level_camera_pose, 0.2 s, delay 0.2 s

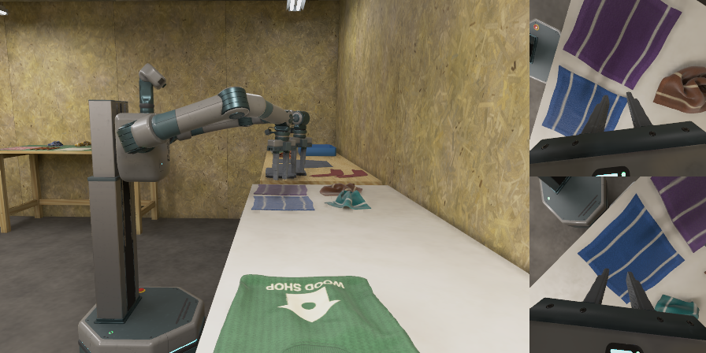R 70 274 1683, -4 100 0, 78 3 63, 42. L 166 275 1890, -4 100 0, 83 3 55, 41. Base. Camera 1206, 0 16 99, 100 0 0
R518569671496600500578503563042 L541569722496600500583503555041 B500500500

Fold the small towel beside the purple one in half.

R533574660496600500593504536039 L546576718496600500595504532038
